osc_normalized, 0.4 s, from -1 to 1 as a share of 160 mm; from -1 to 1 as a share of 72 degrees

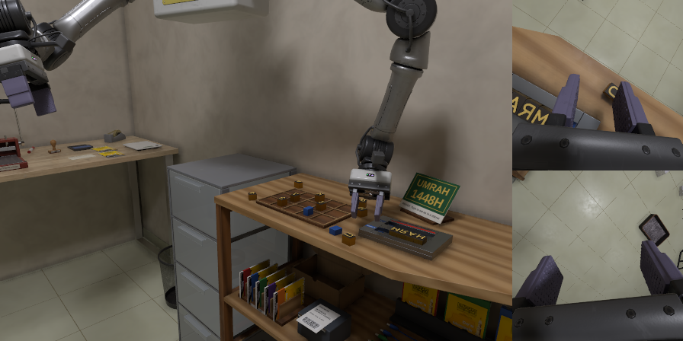R 517 -32 1203, 0 35 -94, 72 65 24, 94. L 74 512 941, 69 12 -71, 16 -99 -1, 42. Camera 889 738 1260, -81 -53 -26, -55 84 0

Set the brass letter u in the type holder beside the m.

[0.000, 0.000, 0.000, 0.000, 0.000, 0.000, -1.00, 0.067, -0.104, 0.000, -0.003, -0.003, -0.230, 0.11]
